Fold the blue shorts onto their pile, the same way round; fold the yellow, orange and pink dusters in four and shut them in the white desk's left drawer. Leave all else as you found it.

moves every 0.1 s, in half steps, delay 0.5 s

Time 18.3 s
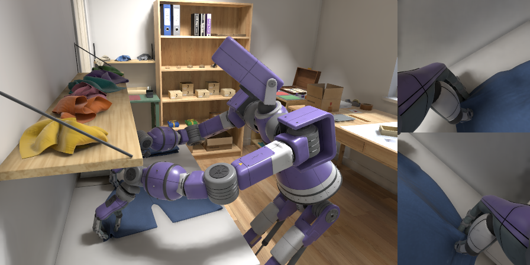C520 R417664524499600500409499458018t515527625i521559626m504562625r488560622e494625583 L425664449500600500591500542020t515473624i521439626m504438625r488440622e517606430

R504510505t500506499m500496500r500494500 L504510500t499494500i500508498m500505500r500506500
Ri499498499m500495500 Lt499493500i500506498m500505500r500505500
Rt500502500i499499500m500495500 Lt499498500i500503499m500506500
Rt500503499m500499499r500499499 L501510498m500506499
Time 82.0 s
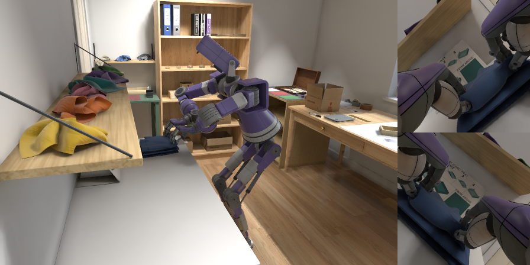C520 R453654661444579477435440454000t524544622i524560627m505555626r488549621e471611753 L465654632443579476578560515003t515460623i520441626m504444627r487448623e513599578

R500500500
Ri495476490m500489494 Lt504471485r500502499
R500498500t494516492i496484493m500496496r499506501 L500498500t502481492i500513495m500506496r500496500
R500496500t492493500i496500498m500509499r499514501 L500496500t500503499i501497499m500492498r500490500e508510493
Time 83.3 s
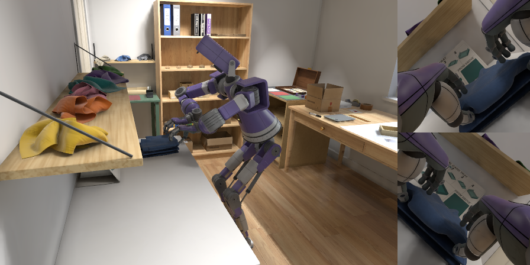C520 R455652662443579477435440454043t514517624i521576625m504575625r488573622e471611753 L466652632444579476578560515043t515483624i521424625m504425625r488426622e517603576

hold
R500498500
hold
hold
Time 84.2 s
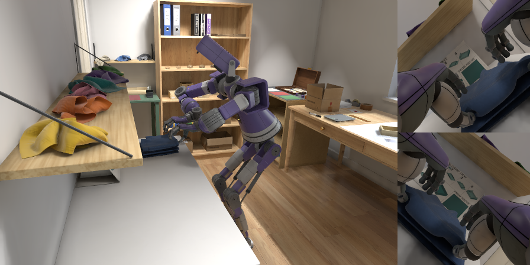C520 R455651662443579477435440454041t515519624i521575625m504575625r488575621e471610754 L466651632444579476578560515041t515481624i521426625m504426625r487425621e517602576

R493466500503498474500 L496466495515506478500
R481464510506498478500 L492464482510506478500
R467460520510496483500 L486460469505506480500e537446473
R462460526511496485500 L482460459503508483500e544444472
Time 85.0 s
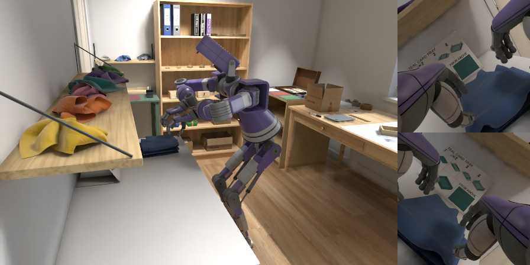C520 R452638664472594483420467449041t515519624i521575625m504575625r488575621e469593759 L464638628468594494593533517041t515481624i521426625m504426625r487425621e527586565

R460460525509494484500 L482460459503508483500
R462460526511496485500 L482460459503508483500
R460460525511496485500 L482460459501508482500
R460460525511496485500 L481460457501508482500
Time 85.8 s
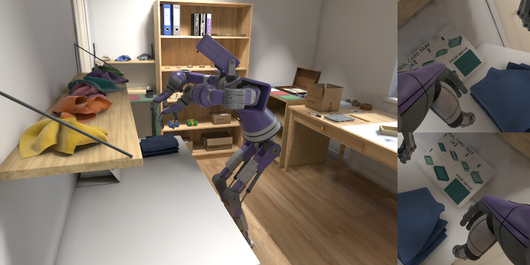C520 R438623675492600495419490441041t515519624i521575625m504575625r488575621e474579766 L458623613490600499599510507041t515481624i521426625m504426625r487425621e539573560

hold
L500498500
R500492500e498508499 L500492500e499510497
R500478500e498510496 L500478500e497514498
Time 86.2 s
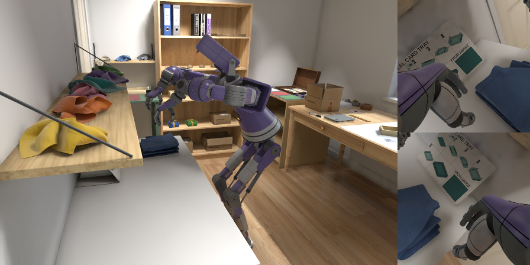C520 R432617679500600500421500439041t515519624i521575625m504575625r488575621e474576766 L455617606500600501600500503041t515481624i521426625m504426625r487425621e540569560

R500464500e499502495 L500464500e497510498
R500452500499500502500e500490493 L500452500499500502500e497498501
R501444498e500484493 L500444500e498490503
R501452498e500482493 L500452500e498488503
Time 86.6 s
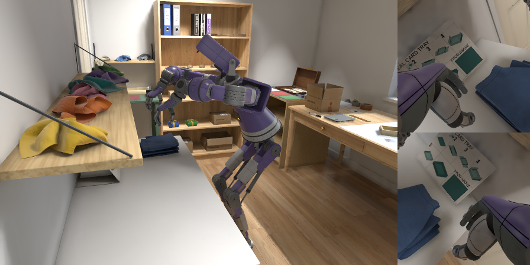C520 R432617679500600500421500439041t515519624i521575625m504575625r488575621e474576766 L456617607500600500600500503041t515481624i521426625m504426625r487425621e540569560

R500462500e503480495 L500462500e500484504
R499460502e505474496 L500462500500500500500e501478505
R500454500e506468494 L500454500e503472506
R501452498499500502500e507466495 L502452501e502468508
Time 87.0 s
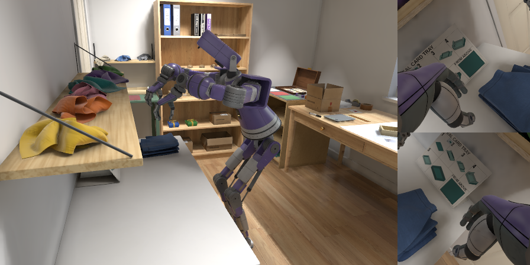C520 R432607679499600500421499439041t515519624i521575625m504575625r488575621e473575765 L456607607499600500600501503041t515481624i521426625m504426625r487425621e539570560

R500454500e507466495 L502452501499500502500e504468509
R499458502e509468496 L500458500e504470509
R500458500e510468494 L500458500e506470510
R501458498e511466493 L500458500e506470513
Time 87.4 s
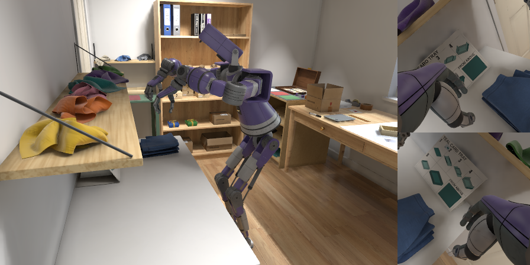C520 R432599679499600500421499439041t515519624i521575625m504575625r488575621e474571764 L455599607499600500600501503041t515481624i521426625m504426625r487425621e539567561

R501456498e514464492 L500456500e507468516
R502460501e517468491 L502462501e508472518
R500464500e518472489 L500464500e509474521
R499476502501500498500e521476487 L497476501501500498500e509480524
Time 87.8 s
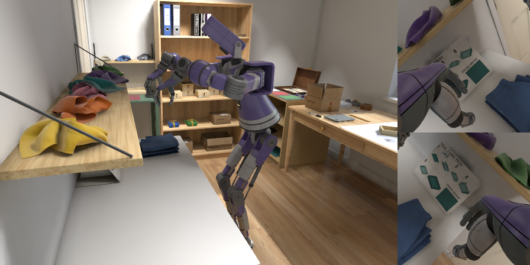C520 R432589679498600499421498439041t515519624i521575625m504575625r488575621e475564763 L456589607498600499600502503041t515481624i521426625m504426625r487425621e540560563

R498496499502500497500e518492485 L498494499502500497500e508496523
R498508499e509508489 L498508499e501512514
R498512499e501514494 Le497516505
L500502500500500500500
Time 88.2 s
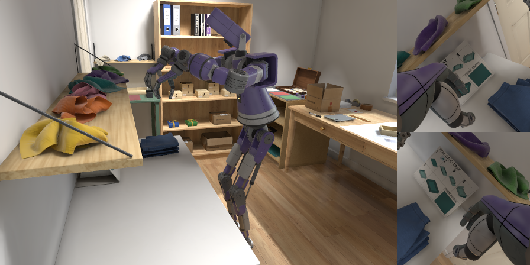C520 R432580679498600499421498439041t515519624i521575625m504575625r488575621e478557761 L456580607498600499600502503041t515481624i521426625m504426625r487425621e541554566

R500488500499500502500
hold
R501488498 L498488499
R499460490499504502500 L494460499499496502500
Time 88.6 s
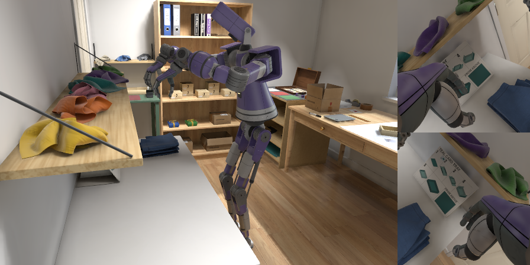C520 R432580679500600500421500439041t515519624i521575625m504575625r488575621e481555758 L456580607500600500600500503041t515481624i521426625m504426625r487425621e543552570

R496432484498506503500 L494432499498494503500
R495418481498508503500 L494416499500494504500
R495418481498506503500 L492420498500494504500
R495418481498506503500 L489420498500494504500
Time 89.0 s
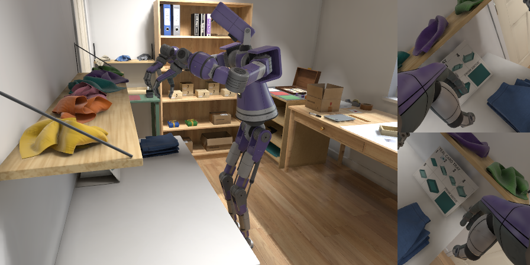C520 R432580679500600500421500439041t515519624i521575625m504575625r488575621e481556758 L456580607500600500600500503041t515481624i521426625m504426625r487425621e542554570

R495418481498508503500 L491418499498494503500
R495418481498508503500 L491416499498494503500
R497420482497506505500 L492420498500494504500e485452514
R495418481497506505500 L492418498500494504500
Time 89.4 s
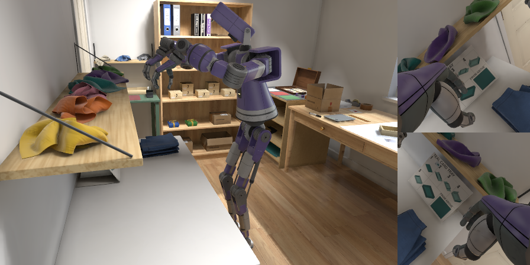C520 R431567676498600499418498442041t515519624i521575625m504575625r488575621e479552754 L454567606498600500600502506041t515481624i521426625m504426625r487425621e540549571

R495418481498508503500 L492418498500494504500
R496418479498508503500e500444463 L491418499500494504500
R497428482498506503500 L492430498498494503500
R499458490 L496458500
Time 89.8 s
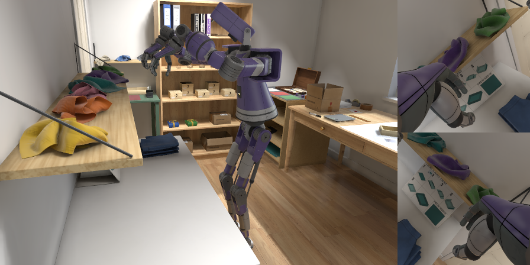C520 R430548671495600497416495447041t515519624i521575625m504575625r488575621e476541745 L452548606495600499599505511041t515481624i521426625m504426625r487425621e535538575

R499486497 L499486502
hold
R500498500499500502500
L501498498
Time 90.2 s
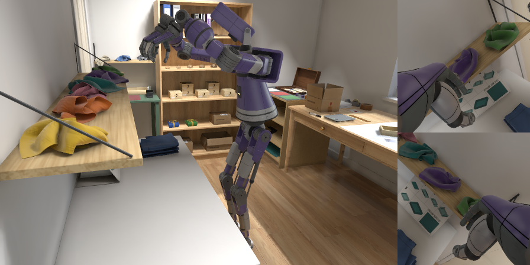C520 R429532667493600496413492451041t515519624i521575625m504575625r488575621e475531737 L450532605492600499598508515041t515481624i521426625m504426625r487425621e532529579

hold
hold
hold
hold
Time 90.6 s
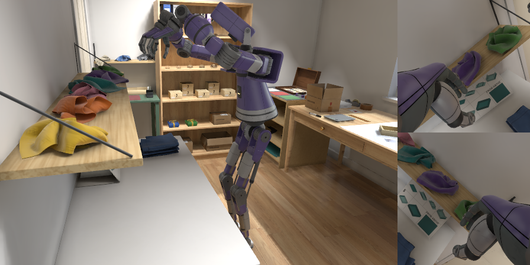C520 R428531667493600496413492451041t515519624i521575625m504575625r488575621e475530736 L450531606492600498598508516041t515481624i521426625m504426625r487425621e531528580

B501502500
B501504500
B502507500
B503509501
B504511501
B504513500
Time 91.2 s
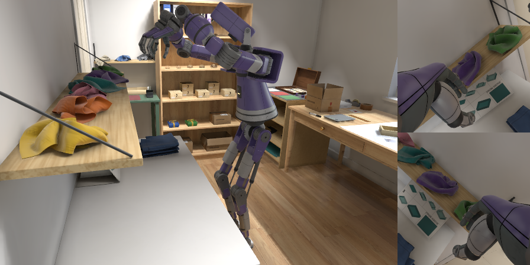C520 R428530667492600496413491451041t515519624i521575625m504575625r488575621e475530736 L450531605492600498598508516041t515481624i521426625m504426625r487425621e531528580

B504516500
B505518500
B506519501
B506521501
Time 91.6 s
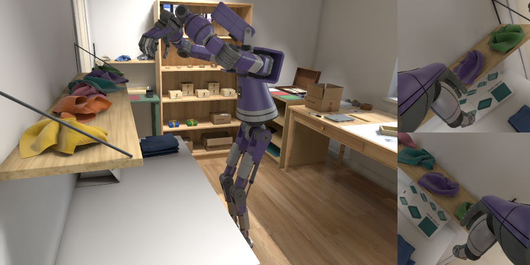C520 R429530663492600496413491451041t515519624i521575625m504575625r488575621e475530734 L450531602492600498598508516041t515481624i521426625m504426625r487425621e531528577

B506523501
B507525501
B508527501
B509528501
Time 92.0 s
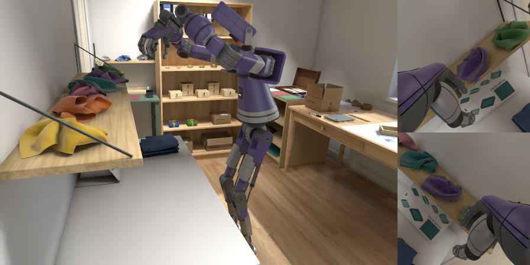C520 R429530656492600496413491451041t515519624i521575625m504575625r488575621e476530727 L451530595492600498598508516041t515481624i521426625m504426625r487425621e532528571

B509530501
B509531501
B510533501
B510535501
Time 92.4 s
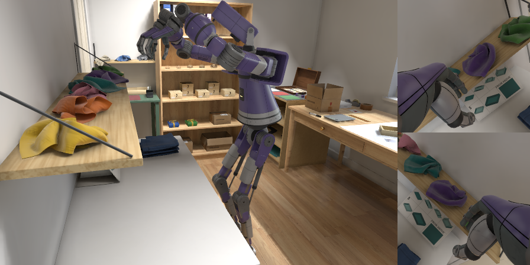C520 R430530646492600496413491451041t515519624i521575625m504575625r488575621e476530717 L451530585492600498598508516041t515481624i521426625m504426625r487425621e533528561

B511536501
B511537501
R499500502 B511538501
B511539501
